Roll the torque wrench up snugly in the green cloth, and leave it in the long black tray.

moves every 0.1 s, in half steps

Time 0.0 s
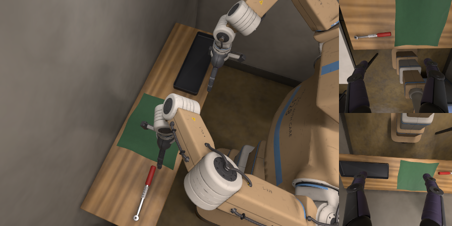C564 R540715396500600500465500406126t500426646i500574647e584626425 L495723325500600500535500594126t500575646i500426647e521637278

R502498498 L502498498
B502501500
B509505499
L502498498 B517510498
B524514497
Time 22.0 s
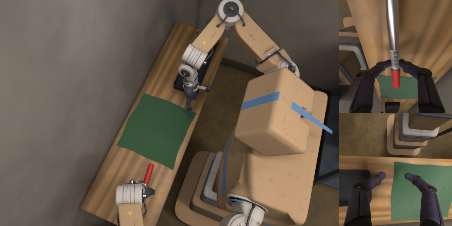C564 R523771393513598486462492408044t500469646i500530646e552681437 L470779299507597525404500527011t500514645i500486646e478697231

hold
hold
L517496534500502500500
L531496569500504500500
L542496591500504500500e479494584
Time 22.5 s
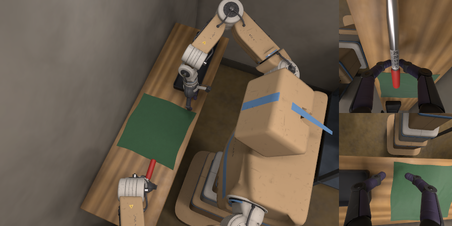C564 R523771393513598486462492408044t500469646i500530646e552681437 L473779306507597524404500529011t500514645i500486646e476698238

L544494595500504500500
L544494597500504500500
L546496599502506500500
L544496597
L544496597502504500500
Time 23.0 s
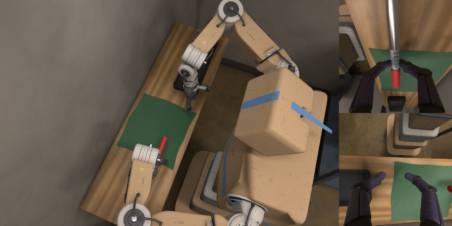C564 R523771393513598486462492408044t500469646i500530646e552681437 L484780332509597524405500533011t500514645i500486646e474698264

L544496597500504500500
L544494595500504502500
L544494595502504502500
L542500593502504500500
L531514571502504500500
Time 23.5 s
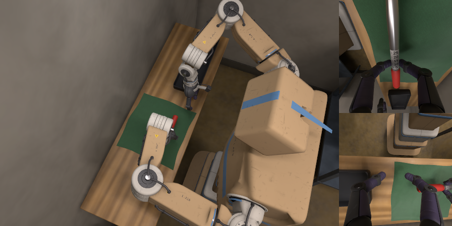C564 R523771393513598486462492408044t500469646i500530646e552681437 L495780359510597523407501536011t500514645i500486646e483699290

L521528548502504502500
L510530520
L504526504
L500520496
L500514496t500484493i500525488e502504500
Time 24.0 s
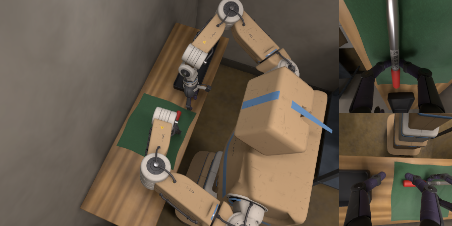C564 R523771393513598486462491408044t500469646i500530646e552681437 L498788366510597524408500538011t500514645i500486646e487704298

L500506496t500494498i500509497
L502498496t500501500i500499500
Lt500503500i500497500
Lt500505500i500495500
Lt500508500i500492500
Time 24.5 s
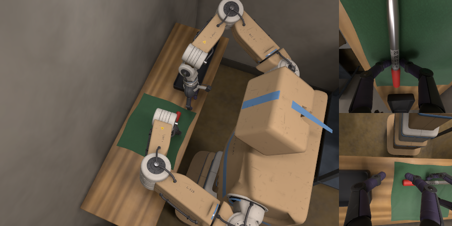C564 R523771393513598486462491408044t500469646i500530646e552681437 L498789366509597524407500538018t500518646i500483646e487704298

Lt500507500
Li500496500
hold
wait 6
L500498496
hold
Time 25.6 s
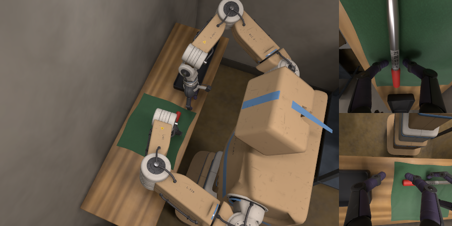C564 R523771393513598486462491408044t500469646i500530646e552681437 L498789365509597524407500538032t500524646i500476646e487704297

hold
L502496496
L502494496t500506500i500494500
R500502492 L502480496
R500506488 L500466494498498498500
R500506486502500500500 L500456488492476496500
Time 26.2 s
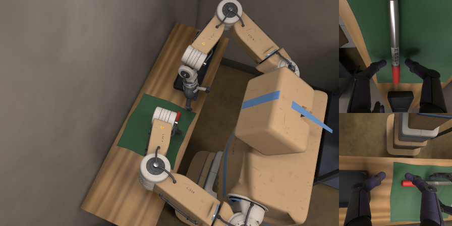C564 R523773392513598486462492408044t500469646i500530646e551682436 L497785365510597523406501535043t500530646i500471646e486701297

R500508486 L502454480488454494500
R500510484502500500500 L503464468484444494500i500499500e500476500
R498510482504500498500 L503478454482440492500e496474492
R498510482 L505492446482442492500e494478488
R498512482 L505500442482442492500e494480486
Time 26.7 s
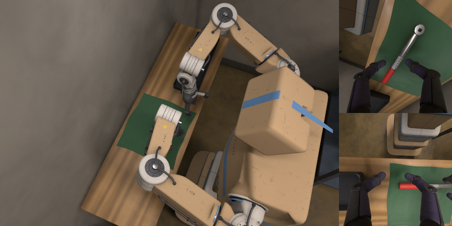C564 R522776389514598488462494408044t500469646i500530646e546684432 L498779355506599514401508488044t500530646i500470646e486695295

R500510482502500500500 L505502444482442492500e494484486
R500510484504500500500 L505502446482442492500e494488486
R498508484504500500500 L505502444482440492500e492486482
R498508486504500498500 L505504444482440492500e492488482
R500506486 L505502448484442492500e492494482
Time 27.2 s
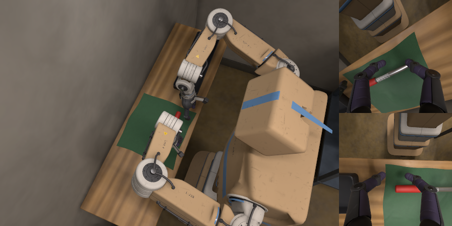C564 R521779385515598491462497407044t500469646i500530646e542686428 L499780339509600501426507433044t500530646i500470646e483691290

R500506488502500500500 L505502452482440492500e490500482
R500506488502500500500 L503502458482440492500e494496486
R500506490504500500500 L503502468484446492500e496496490
L502498482490466494500
L502498492
